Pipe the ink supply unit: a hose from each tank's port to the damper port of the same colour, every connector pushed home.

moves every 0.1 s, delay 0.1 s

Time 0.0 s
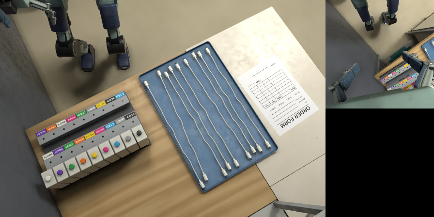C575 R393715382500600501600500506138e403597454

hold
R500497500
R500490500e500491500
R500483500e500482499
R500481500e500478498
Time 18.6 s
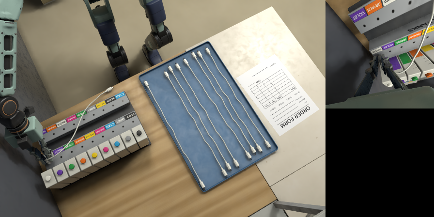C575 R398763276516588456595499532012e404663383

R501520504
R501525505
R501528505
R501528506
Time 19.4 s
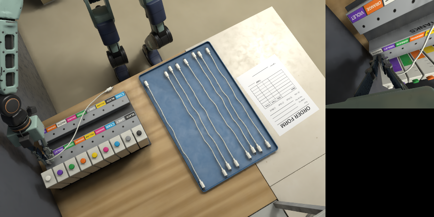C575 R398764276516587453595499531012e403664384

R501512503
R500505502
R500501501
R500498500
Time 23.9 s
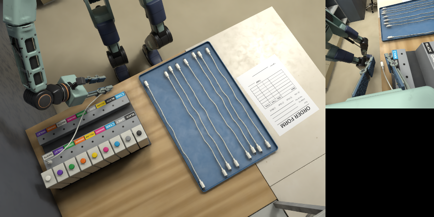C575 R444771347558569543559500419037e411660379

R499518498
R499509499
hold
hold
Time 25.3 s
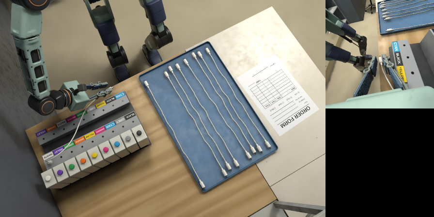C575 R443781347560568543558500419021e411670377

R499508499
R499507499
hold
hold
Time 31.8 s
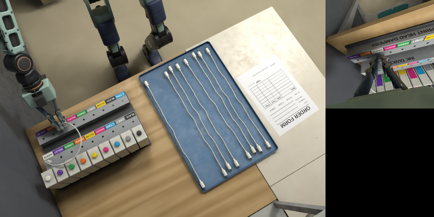C575 R405771308526579445590501544012e383658412

R501523505
R501522504
R501516503
R501509502
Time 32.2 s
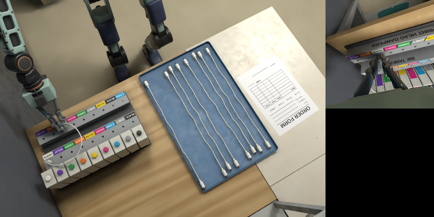C575 R405771308526579445590501544012e382659412

R501503501
R500498500
R500497500
hold
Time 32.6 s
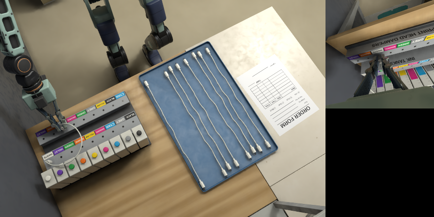C575 R405771308526582448590500544012e384656410

hold
R500498500500499500510
R500498500500499500509
hold
hold
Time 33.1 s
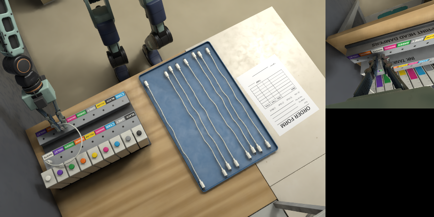C575 R405771308526582448589500545020e384656410

hold
hold
R498491505
R495479510
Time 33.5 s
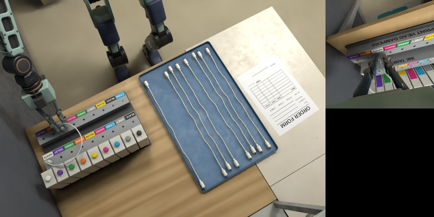C575 R404769308526582449589500545021e384655411

R494466519498498500500
R496459526497495501500e491477540
R500460531495490502500e488484548
R506465533492485503500e487492551
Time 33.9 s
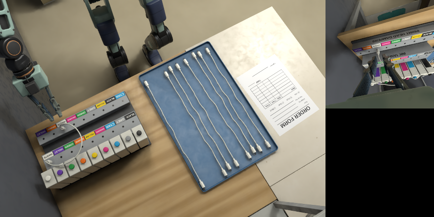C575 R403753319528580447586504552021e381645427

R515473531493482504500e491497542
R523478527495481504500e495497531
R530484523498481504500e499495518
R533487521500481505500e503492507
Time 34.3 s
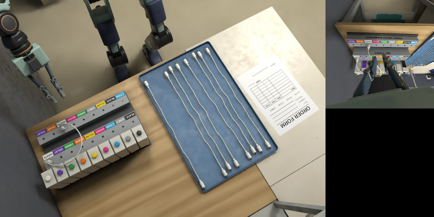C575 R412743331537578449568514572021e379642441

R536490519502481505500
R537491517503482505500
R539493516503481505500
R540494515503481506500
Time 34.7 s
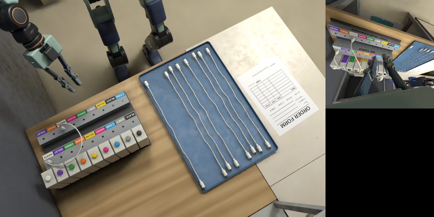C575 R428739339543583463544516588021e383636438

R541494514503482506500
R541494514504482506500
R540494514504482506500
R541495514503482506500
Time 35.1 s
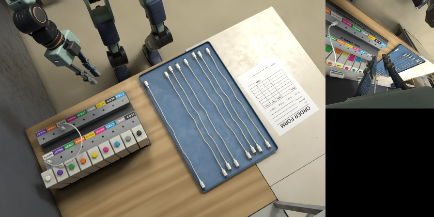C575 R444736344543588477521515597021e387630432

R541495511502482505500
R541495508500482505500
R540496504497482505500e514495477
R539496500495482504500
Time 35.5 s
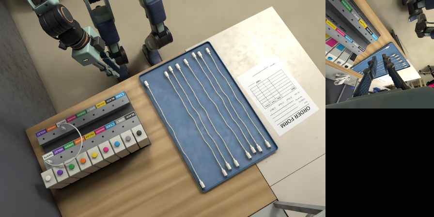C575 R464734349539592490489515598021e396624419

R537497495492484502500
R535498490489485502500
R530498486488486500500
R526499482486487499500
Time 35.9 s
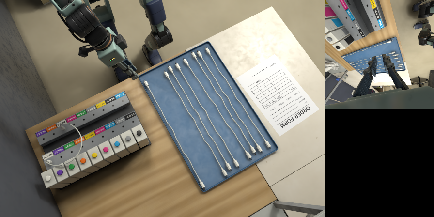C575 R479733345538591486465528589021e402624411

R521500479484490497500
R520501478483491496500
R518502476483491497500
R517503474483491498500
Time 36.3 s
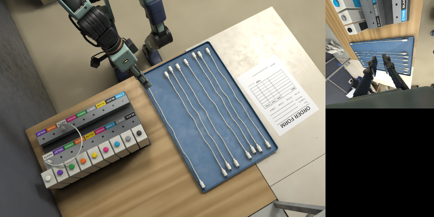C575 R487734335545584471454550574021e404625406

R518503472483491499500
R518505472483491500500
R519507472484490501500
R519506472484490503515e568476477
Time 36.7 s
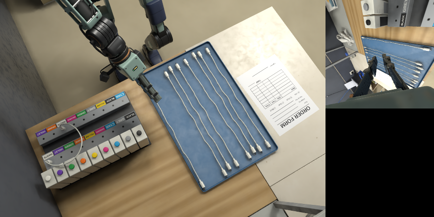C575 R496736323551575458445566551021e418621397

R517506470484491504500
R517505467483492506500
R516509468484493508500
R518510467485492509500
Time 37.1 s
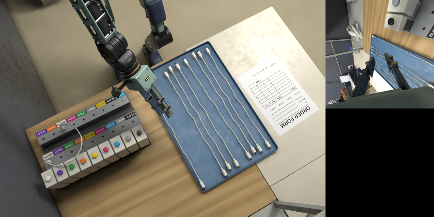C575 R503739311552569449435570530036e438617389

R518512469486492510500
R517513469486493511500
R519514469486493512500
R519514469486494512500
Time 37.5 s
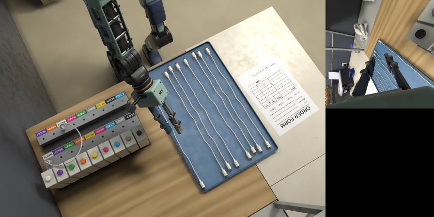C575 R512745295548564440421562503036e461625379

R517515470486494512500
R517515470487494512500
R518515469487494512500
R517515470487494512500e533528492
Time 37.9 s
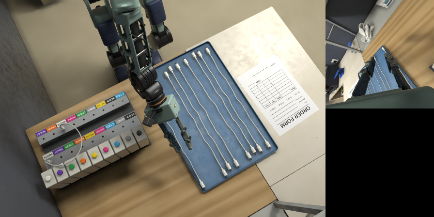C575 R519751283544560434413548485036e474632375

R517516470487494512500e531531493
R517515470487494512500e530533494
R518515470486494512500
R517516470486494512500
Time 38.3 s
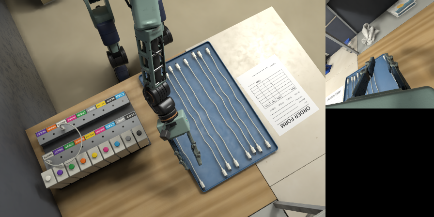C575 R527757268542553426409524466036e490649371

R517520470487494512500
R516523471488494511500
R510529480491496508500
R505535490495498504500e511546500
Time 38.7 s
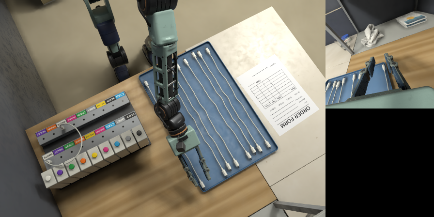C575 R535766256541546422411502454036e499669370

R500531496498500502500e508536501
R499522499
R498511500
hold
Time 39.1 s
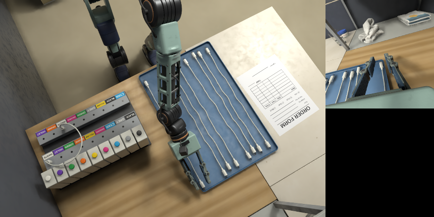C575 R535776255541546421411500454036e501679370

R499502500
hold
R499501500
hold
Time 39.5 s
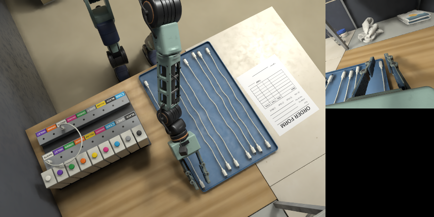C575 R535776255541546421411500454036e501680370

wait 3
R501502500499500502480
R502503501497500505500e513507506
R503506502496500509500e524512513
R504507502495499512500e529516518
